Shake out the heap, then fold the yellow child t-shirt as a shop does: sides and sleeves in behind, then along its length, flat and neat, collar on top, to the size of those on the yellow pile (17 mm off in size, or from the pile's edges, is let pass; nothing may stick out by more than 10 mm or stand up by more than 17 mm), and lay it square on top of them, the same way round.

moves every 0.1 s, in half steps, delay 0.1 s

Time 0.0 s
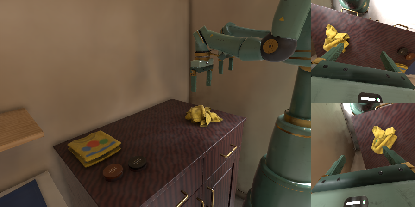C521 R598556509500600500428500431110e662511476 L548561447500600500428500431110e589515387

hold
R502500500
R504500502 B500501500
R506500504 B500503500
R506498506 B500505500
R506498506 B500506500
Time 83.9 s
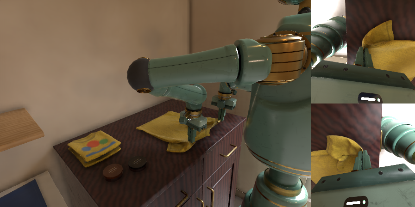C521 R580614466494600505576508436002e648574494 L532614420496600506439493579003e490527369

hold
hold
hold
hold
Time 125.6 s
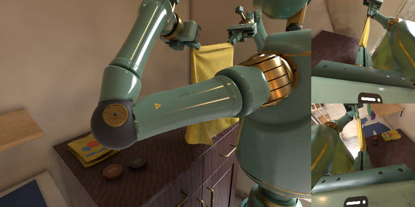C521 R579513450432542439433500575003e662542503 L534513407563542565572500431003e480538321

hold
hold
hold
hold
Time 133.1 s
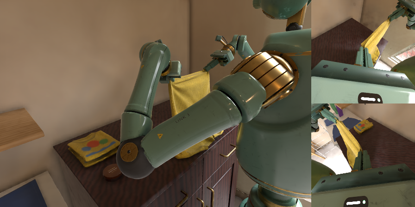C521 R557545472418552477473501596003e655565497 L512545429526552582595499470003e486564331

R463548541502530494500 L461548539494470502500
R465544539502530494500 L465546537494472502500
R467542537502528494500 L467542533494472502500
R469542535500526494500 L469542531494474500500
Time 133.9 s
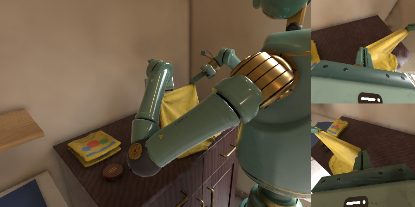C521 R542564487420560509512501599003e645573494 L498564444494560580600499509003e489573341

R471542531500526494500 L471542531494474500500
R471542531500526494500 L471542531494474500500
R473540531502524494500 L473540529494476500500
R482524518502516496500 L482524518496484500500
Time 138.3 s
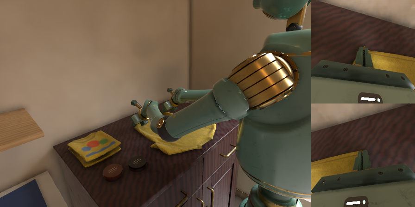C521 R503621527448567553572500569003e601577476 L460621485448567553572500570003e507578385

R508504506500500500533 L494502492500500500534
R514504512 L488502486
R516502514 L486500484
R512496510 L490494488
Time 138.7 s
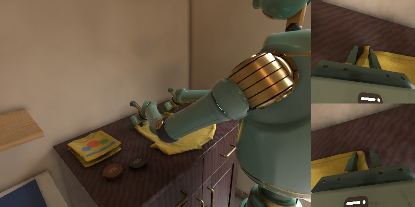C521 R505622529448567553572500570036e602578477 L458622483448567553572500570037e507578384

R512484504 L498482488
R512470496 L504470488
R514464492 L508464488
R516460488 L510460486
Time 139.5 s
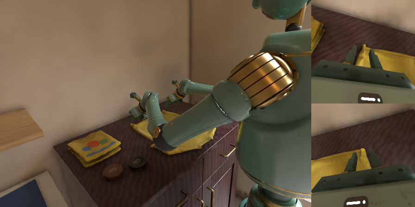C521 R512607524449568553572500570036e610580480 L462606476449568553572500569037e504581376

R533432465498500496500 L533432465496500498500
R529436469 L529436469
R520458482498502498500 L520460480498500498500
R508484492 L508486492
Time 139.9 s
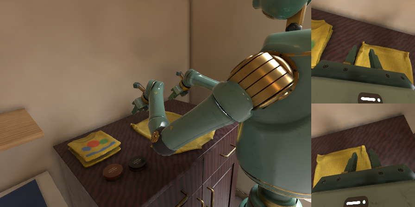C521 R519593518449569552572500570036e614582480 L468593469450569552572500569037e503582373

hold
hold
hold
B500502508
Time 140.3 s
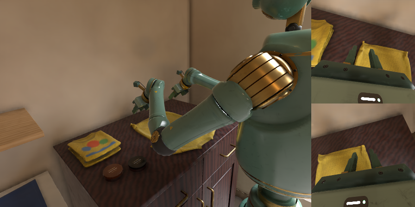C521 R519593517450569552572500569036e614582480 L469593468450569552572500569037e503582373

B500504523
B501507539
B501510552
B501513563
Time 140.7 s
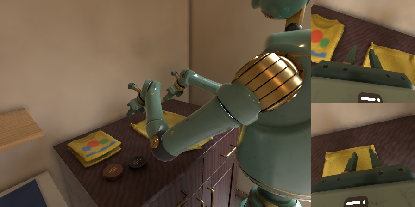C521 R507593509446569548566500575036e606582480 L460593456446569548566500575037e502582365

B501514570
B501514573
B501514572
L502498500 B501513566
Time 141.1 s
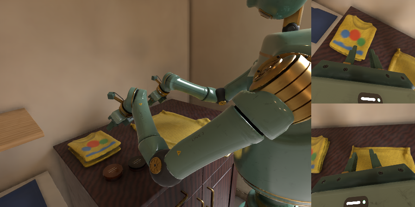C521 R478593482438569536550500587036e582582474 L443593421438569536550500587037e502582342

B500511556
B500509543
B501506527
B501502512
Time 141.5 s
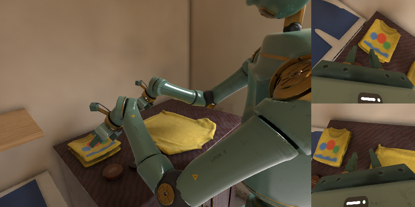C521 R462593460433569527538500593036e564582466 L436593395433569527538500593037e506582322

hold
hold
hold
hold
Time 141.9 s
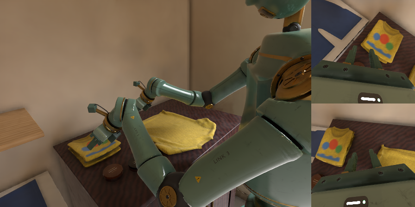C521 R460593458433569526536500593036e561582464 L435593392433569525536500593037e507582320

hold
hold
hold
hold
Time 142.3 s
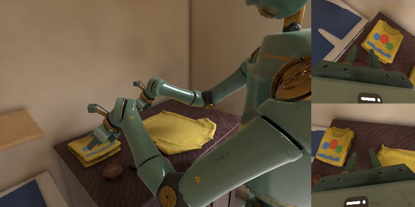C521 R460593458433569526536500593036e561582464 L435593392433569525536500593037e507582320

hold
Le490488490
Le475470475
L500498500e465456465
Le463450465
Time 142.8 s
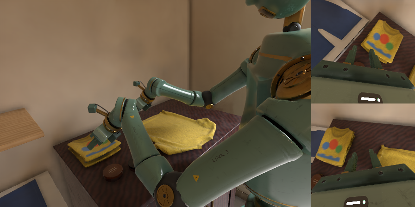C521 R460593458433569526536500593036e561582464 L435593392433569525536500593037e505579317

Le465448469
Le467444473
R502498500500500500490 L504498500500500498487e471444479
R500502504500504498500 L518500504502492490500e482462496
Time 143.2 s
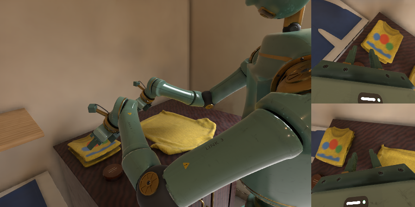C521 R460593458433569526536500593036e561582464 L435593392432569525535500594037e497568311

R500506512498508496500 L536504509504482480500
R500508516496510496500 L548506515505476474500
R502508518496510496500 L552506519505476472500
R500508516498510496500 L552504519505476472500
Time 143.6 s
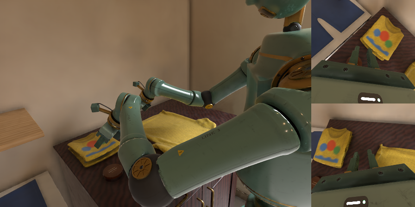C521 R460594460436571528540501592026e560581464 L441594394438576520525494597024e495564314

R500508516498512496500 L552504517505474472500
R500508516498512494500 L552504517505474472500
R502508518496512494500 L554504519505474472500
R500508516496510496500 L554504519505474472500
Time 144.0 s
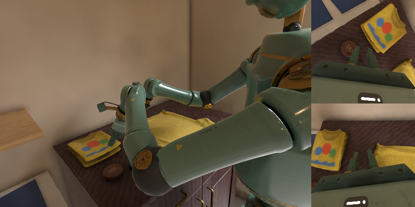C521 R460596463440574531547501588026e559581463 L452595397452586514505487599024e496565321

R500510516498510496500 L552504517503474472500e497488528
R500508516498510496500 L552504517503476472500e495484524
R502508516498512494500 L552504519505476472500
R502506516496512494500 L554504519505474472500
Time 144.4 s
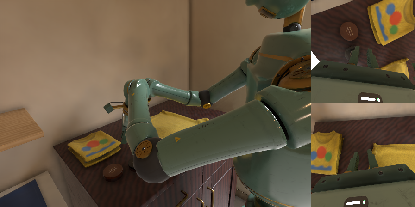C521 R460598467445577534554501584026e557580462 L463596401468594510484484597024e495563327

R500508516496510496500 L554502519505474472500
R500508516498510496500 L554502521505474472500
R500508516498512496500 L554502521505474472500
R500508516498512496500 L552502519505476472500
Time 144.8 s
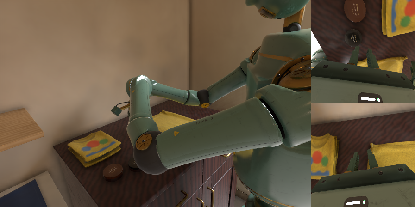C521 R460600470451579536560501580026e555578461 L474597405485598509463486592024e495562331

R502508516498510496500 L554502519505476472500
R502508516498510494500 L554500521505476472500
R502508516496510494500 L554500521505474472500
R500508514496512496500 L552500521505474472500
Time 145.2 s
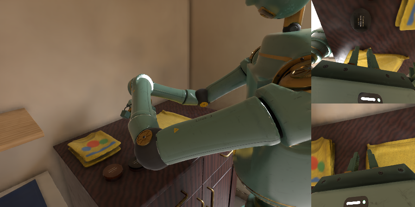C521 R460602474457582538567500575026e553577460 L486597410503599512445492583024e496561334

R500508514498512496500 L552500521505476472500
R500504510 L536500515506484482500
hold
R502498502500500500500 L504500500500498498500
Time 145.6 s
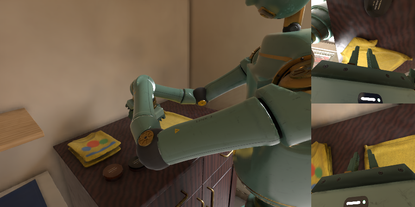C521 R460604477462584539572500570026e551575459 L495597414518597518431500572024e497563335

hold
hold
R498516506 L512524502504500498500
R494532512502500502500 L522548503506500496500e524546495
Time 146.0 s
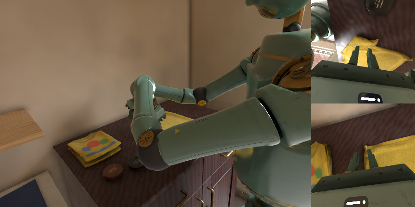C521 R460604477462584539572500570026e551575459 L496598414519597518430500572024e497563335

R492540514 L526560505506502494500e530554495
R492538514502500502500 L528556507506500494500e528548495
R492538516502500504500 L528558505506500496500e528544493
R492536514 L528556505506500496500e528540493
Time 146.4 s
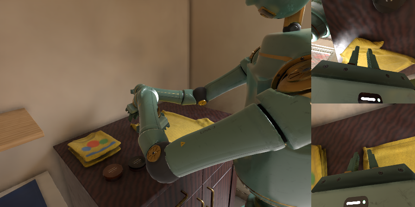C521 R458611480461583540572500569026e552575460 L500609415523595522430500572024e502572334

R496530508 L518542504e522528497
R498522502 L508528502
R500518500 L502520500
R502518498 L502518500
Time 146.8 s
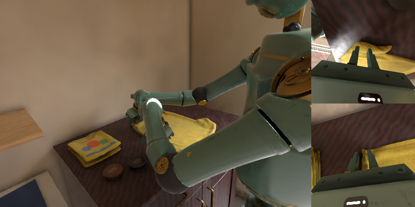C521 R457618482460582541572500569026e552574460 L504618416524594524431500572024e506578333

R502518498 L502518500
R502518498 L502516500
L502510500
R500504500
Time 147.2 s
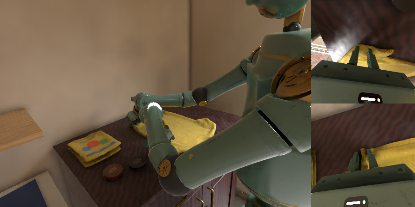C521 R457622482460582541572500570026e552575459 L504622416525594524431500572024e508580333

hold
hold
R502500500500500500497 L500500500500500500497
R504500502
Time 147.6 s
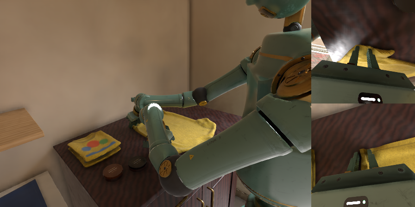C521 R457622482460582541572500570026e552575459 L505622416524594524431500572024e508580333

R506502504 L500500500500500500497
R506502506500500500497
R506500506 L500500500500500500497
R504500504500500500497
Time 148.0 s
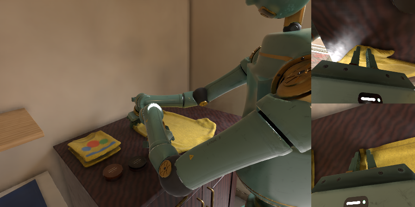C521 R458622482460582541572500570020e552576460 L504622416524594524431500572018e508580333

L500500500500500500497
R500500500500500500497
L500500500500500500497
R500500500500500500497
